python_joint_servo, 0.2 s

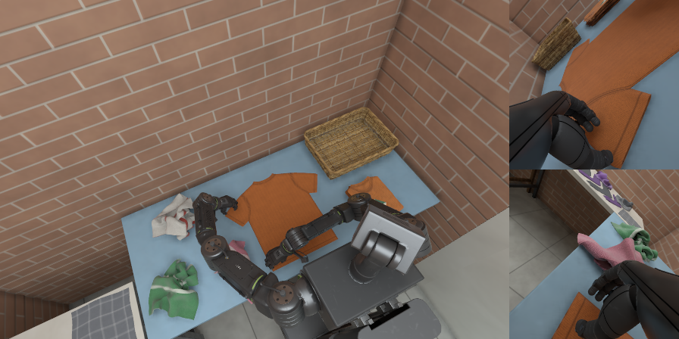R joints 43 13 -90 107 40 -56 5, 270 141 36, -1 0 -100, 1 100 0, 35, tips 13 16 104, 18 63 105, 3 63 105, -10 64 102, -23 66 92. L joints 67 30 -90 39 127 -63 -94, 593 230 37, 0 0 -100, -8 100 0, 35, tips 13 -16 105, 18 -63 105, 3 -63 106, -10 -64 102, -23 -66 92. Torso joints 779. Base. Camera -11 277 1328, 50 -17 -85, -42 -90 -7
right.servo_j([0.750, 0.220, -1.578, 1.873, 0.703, -0.982, 0.081])
right.gripper.move(0.035)
right.move_thumb(0.013, 0.016, 0.104)
right.move_index(0.018, 0.063, 0.105)
right.move_middle(0.003, 0.063, 0.105)
right.move_ring(-0.010, 0.064, 0.102)
right.move_little(-0.023, 0.066, 0.092)
left.servo_j([1.162, 0.531, -1.573, 0.679, 2.220, -1.103, -1.638])
left.gripper.move(0.035)
left.move_thumb(0.013, -0.016, 0.105)
left.move_index(0.018, -0.063, 0.105)
left.move_middle(0.003, -0.063, 0.106)
left.move_ring(-0.010, -0.064, 0.102)
left.move_little(-0.023, -0.066, 0.092)
torso.move(0.779)
base.move(0.000, 0.000, 0.000)

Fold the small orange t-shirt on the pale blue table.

right.servo_j([0.731, 0.225, -1.591, 1.839, 0.686, -0.941, 0.061])
right.move_thumb(0.013, 0.015, 0.104)
right.move_index(0.018, 0.064, 0.105)
right.move_little(-0.023, 0.065, 0.092)
left.servo_j([1.135, 0.483, -1.560, 0.596, 2.223, -1.110, -1.681])
left.move_index(0.018, -0.064, 0.106)
